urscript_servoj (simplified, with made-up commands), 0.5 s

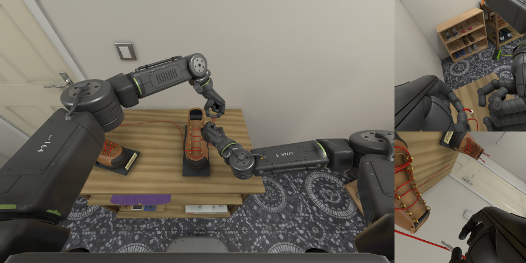R joints 73 44 -110 127 -30 -61 20, 511 -62 290, 97 -16 -17, 17 99 0, 6, tips 14 26 91, 15 53 92, 6 36 62, -9 34 56, -18 32 50. L joints 89 8 -90 60 115 -72 -28, 534 -62 312, -29 13 -95, -14 98 17, 0, tips 15 -33 91, 16 -44 92, 5 -38 54, -8 -35 48, -18 -35 44. Torso joints 848. Base. Head 0 50. Camera 132 -1 714, 64 0 -77, 0 -100 0
right: servoj([1.2827, 0.7673, -1.9186, 2.2231, -0.5201, -1.0677, 0.3576])
right: rq_move(235)
right: set_thumb([0.014, 0.026, 0.091])
right: set_index([0.015, 0.053, 0.092])
right: set_middle([0.006, 0.036, 0.062])
right: set_ring([-0.009, 0.034, 0.056])
right: set_little([-0.018, 0.032, 0.050])
left: servoj([1.5486, 0.1419, -1.5793, 1.0505, 2.0097, -1.2545, -0.4910])
left: rq_move(255)
left: set_thumb([0.015, -0.033, 0.091])
left: set_index([0.016, -0.044, 0.092])
left: set_middle([0.005, -0.038, 0.054])
left: set_ring([-0.008, -0.035, 0.048])
left: set_little([-0.018, -0.035, 0.044])
set_torso([0.848])
set_base([0.000, 0.000, 0.0000])
set_head([0.0009, 0.8736])

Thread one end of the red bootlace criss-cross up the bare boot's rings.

right: servoj([1.2830, 0.7676, -1.9181, 2.2232, -0.5186, -1.0671, 0.3586])
right: rq_move(234)
right: set_thumb([0.014, 0.026, 0.090])
right: set_index([0.015, 0.053, 0.091])
right: set_middle([0.006, 0.037, 0.062])
right: set_ring([-0.009, 0.034, 0.055])
left: servoj([1.5505, 0.1409, -1.5812, 1.0514, 2.0059, -1.2559, -0.4958])
left: set_thumb([0.015, -0.038, 0.088])
left: set_index([0.017, -0.038, 0.089])
left: set_middle([0.005, -0.038, 0.055])
left: set_ring([-0.009, -0.035, 0.048])
left: set_little([-0.018, -0.034, 0.044])
set_base([0.000, 0.000, -0.0001])
set_head([-0.0008, 0.8730])
